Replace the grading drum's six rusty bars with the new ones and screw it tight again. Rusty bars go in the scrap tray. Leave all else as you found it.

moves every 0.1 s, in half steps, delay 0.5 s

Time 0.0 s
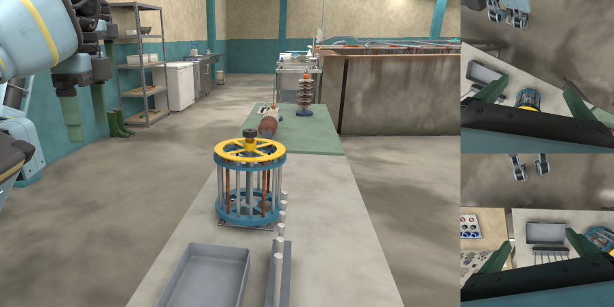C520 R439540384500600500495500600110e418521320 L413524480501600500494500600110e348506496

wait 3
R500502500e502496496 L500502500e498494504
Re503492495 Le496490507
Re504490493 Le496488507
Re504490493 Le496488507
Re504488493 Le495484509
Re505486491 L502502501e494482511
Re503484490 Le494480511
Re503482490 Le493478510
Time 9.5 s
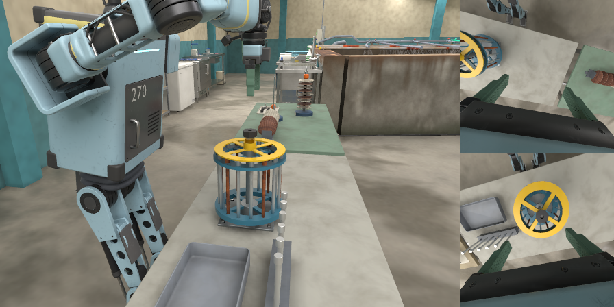C520 R517540482500600500522500598110e472486420 L518524582501600500520500598110e455460625

L500498509498496499500
L499498515496494498500
L495498522496492498500
L495498527496490498500
L494498528494488499500
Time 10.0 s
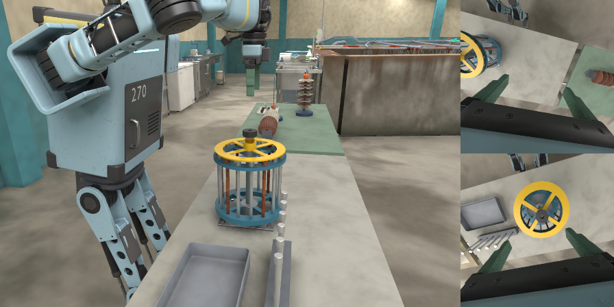C520 R517540482500600500522500598110e472486420 L518524582501600500520500598110e455460625

L494500533492486498500
L493504535490484497500
L490506536489484499500
L490510536488484501500
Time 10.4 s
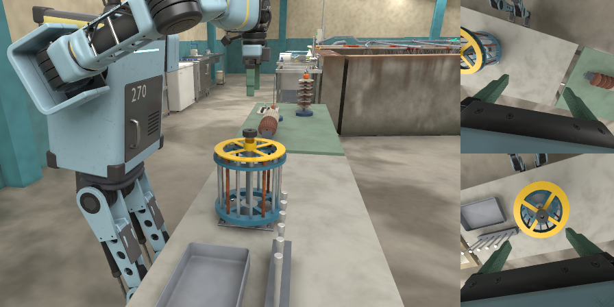C520 R517540482500600500522500598110e472486420 L517523586502600498515502599110e452462628

L491514534488484501500
L490518531487482500500e477548535
L489520526484484500500e480558537
L490524519483486502500e486564535
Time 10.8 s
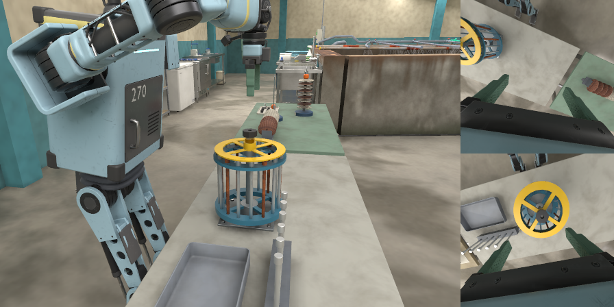C520 R517540482500600500522500598110e472486420 L516524593504600491504509600110e447467635

L493528512485488503500e491562529
L496534503484490505500e497564526
L498534492484492505500e503570524
L500534487484494505500e510570519
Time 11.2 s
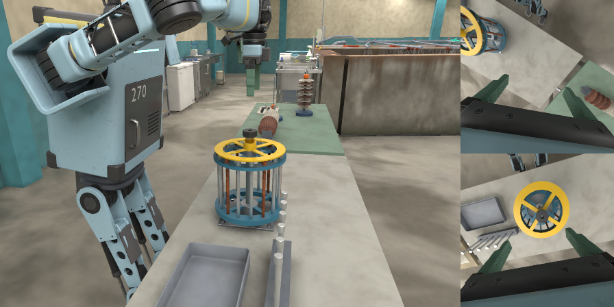C520 R517540482500600500522500598110e472486420 L514527600506598481491519598110e442476642

L502538479486498506500e520570513
L507538470486500506500e530572507
L510536460487504507500e535566503
L513534455492506507500e546556495
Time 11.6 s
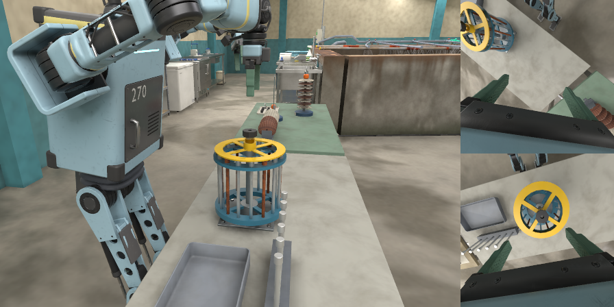C520 R517540482500600500522500598110e473486420 L512533601505595469482532593110e439490649

L513530450494508506500
L512530443494512506500e553548485
L512520439497514505500e559534479
L513516437503514504500e561524476
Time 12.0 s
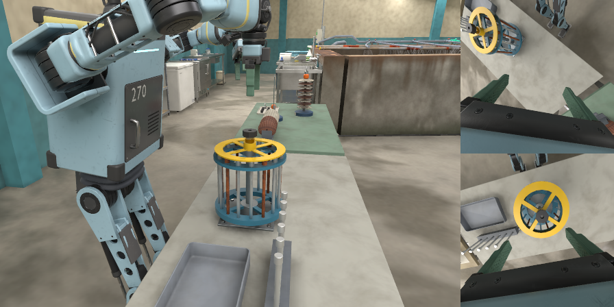C520 R517540482500600500522500598110e472486420 L513541596502591458480541589110e443506652

L512512436504514502500e564516469
L510506435507516499500e563508468
L510504439510516498500e562500465
L508502443513516498500e558492463
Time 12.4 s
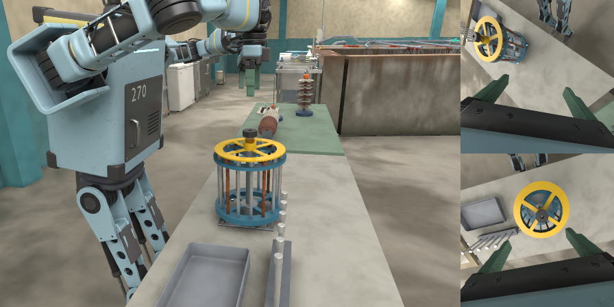C520 R517540482500600500522500598110e472486420 L516548584494589454485545588110e454518650

L506496446514514496500e551482464
L506496451514514494500e550478461
L505494457516514495500e546474461
L506494463517512493500e540470463
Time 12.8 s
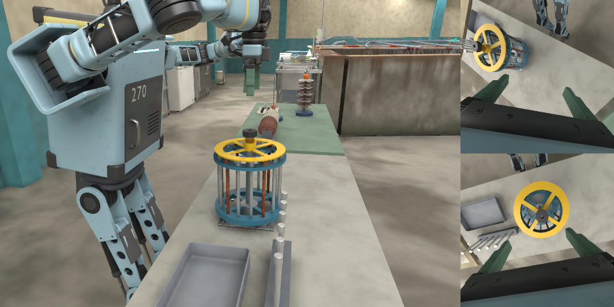C520 R517540482500600500522500598110e472485420 L518550569488591459495540591110e469521644

L506490467516510491500e534466466
L505492473515508492500e529468468
L505490478515506492500e523466469
L505490482516506491500e520466472
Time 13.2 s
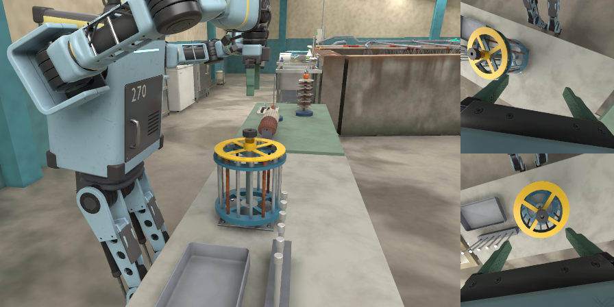C520 R517540482500600500522500598110e472485420 L520549558487595471507530595110e481518635

L503494486515506492500e519470474
L504492488513504493500e514474478
L505490491510502494500e508476481
L504492493507502495500e506480485
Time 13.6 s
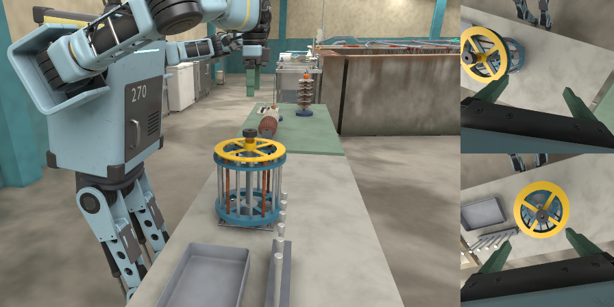C520 R517540482500600500522500598110e473486420 L521547551491598484515517597110e489511627

L503496495506502497500e506486489
L502500496504502497500
L503496499502500496500
L500496500501500498500
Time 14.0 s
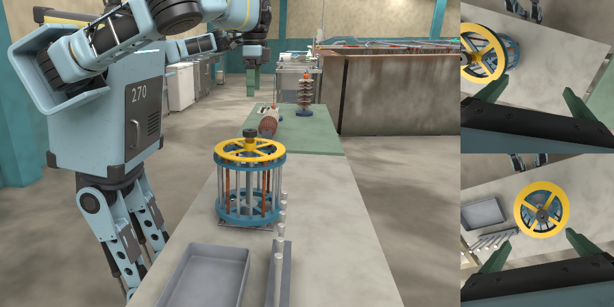C520 R517540482500600500522500598110e473486420 L522546548497600495519505598110e493504622

hold
hold
hold
R496504486500492500492 L499504493500514500497
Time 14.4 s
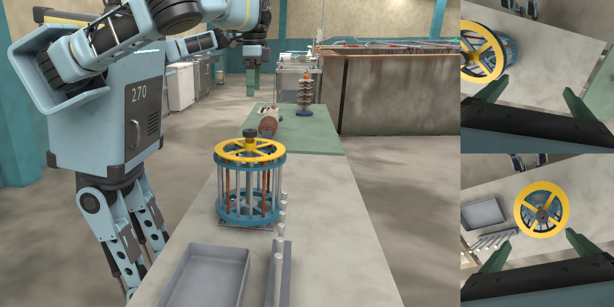C520 R517540482500600500522500598110e473486420 L523545547500600500520501598110e494501619

R490508472500480500473 L498506483500534500491
R481516447500466500500 L497508467500558500500
R474522425500452500475 L497510455500578500493e520500467
R469526411500442500500 L495512450499590502500e523502462
R467526405500438500480 L493512449497594501495e523506460
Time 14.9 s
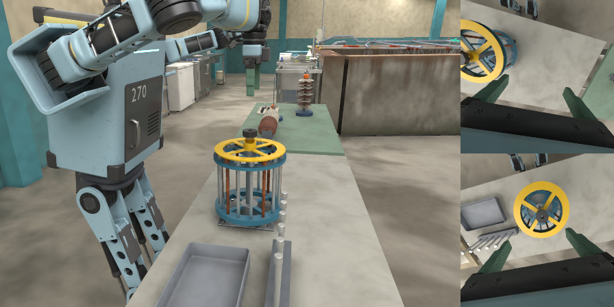C520 R517540482500600500522500598110e472486420 L522545547500600500520500598110e494501619

R467530405499438502500 L493516449500594500500e524510459
R467526405499438502488 L495510450498594499495e523508458
R467526405500436500500 L495510450497594501500e520508459
R467528405500436500493 L494514452500594500496e519512456
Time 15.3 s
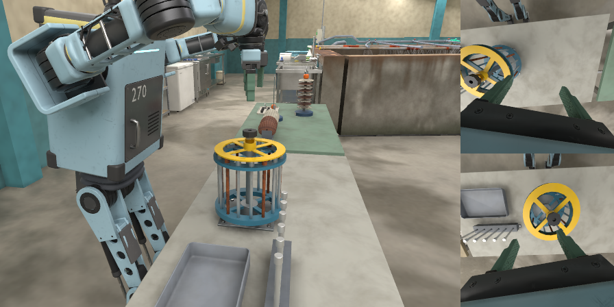C520 R513543471500600500497500600069e469489409 L522546541500600500558500581094e497502614

R467526405498436499500 L493512449498596499500e517510455
R467528405498436499497 L493514449499594502496e516510454
R468528408499438502500 L495514450499594502500e517512452
R471524414499442502500 L495512450498594499500e514510453
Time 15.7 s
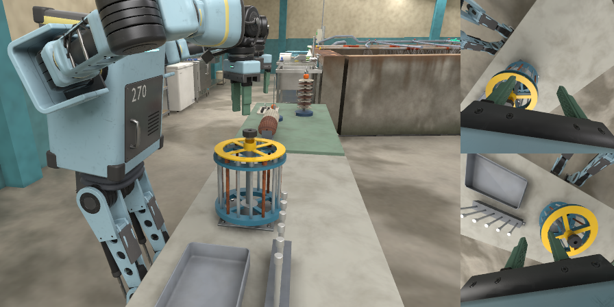C520 R506549450500600500451500587038e457495391 L520549530500600500597500523084e502503605

R477522433498454499500 L495514450498594499500e511512454
R483516455498468499500 L495512450497594501496e509510453
R492516477499484502500 L494512452499596502500e508510452
R498518492 L494514452500596500500e508512452
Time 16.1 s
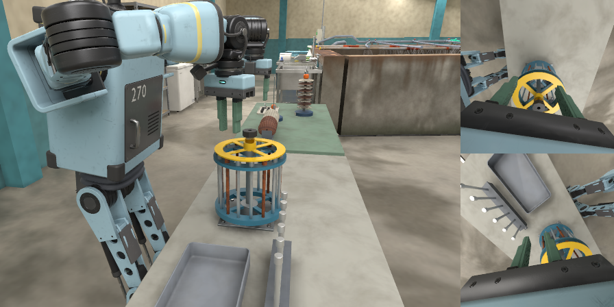C520 R498555429500600500416500554028e442503377 L519552518499600500588501453076e506506595

R501510498500500500500 L496512448498594499500e506510451
L495514450497594501500e503510452
L494512452497592501500e500508453
L495512454498584499497
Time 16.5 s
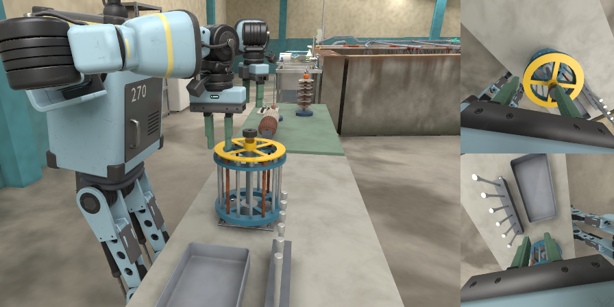C520 R493560414501600500402501522028e430507371 L518554507500600500535500406072e509508584

L496516466500566500500
L498518478500544500500
L499520488500522500500
L499518497
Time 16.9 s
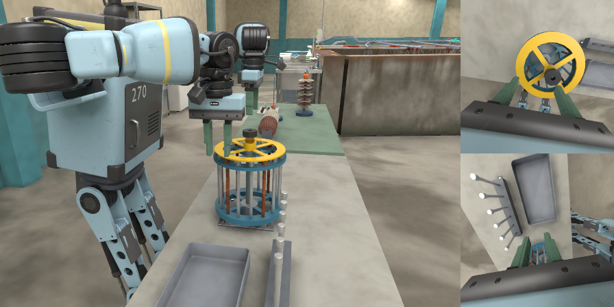C520 R493562413500600500402500520028e429508370 L517558496499600500464500407072e510510573

L500510500
hold
hold
hold
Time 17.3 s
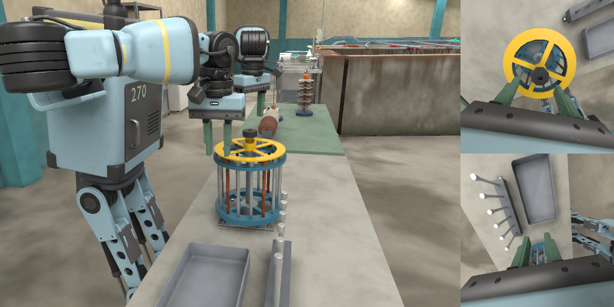C520 R493562413500600500402500520028e429508370 L515561488500600501423500436069e510513565

hold
L498506499498488499497
L496516498498476499489
L496526498498464499500
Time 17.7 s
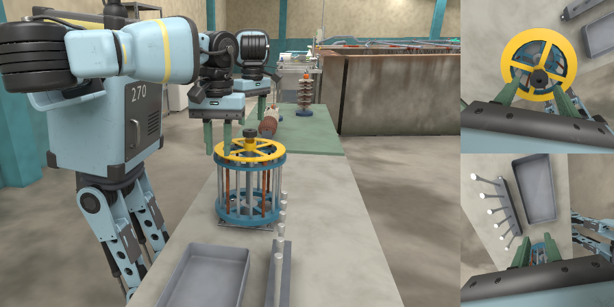C520 R493562413500600500402500520028e429508370 L516563488500600500421500438069e510514565

L496534498498460499500
L496538498498472499500
L498540499e501514503
L500530500
L502516501500500500472
